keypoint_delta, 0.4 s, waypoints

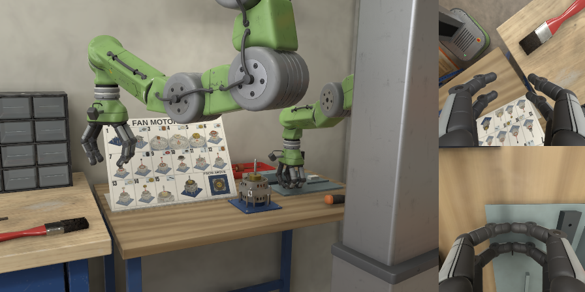R 258 412 1352, 0 100 -1, -42 1 91, 0, tips 19 -7 130, 18 6 130, -18 7 131, -18 -7 131. L -271 218 951, 0 100 0, -98 0 18, 52, tips 18 34 147, 18 -34 147, -18 -34 146, -18 34 146. Base. Camera 423, 0 19 98, 100 -1 0

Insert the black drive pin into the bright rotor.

R500456500t500501500i500499500m500497499r500503499 L500500500496500500504500499t500500500i500500500m500500500r500500500 B500500500
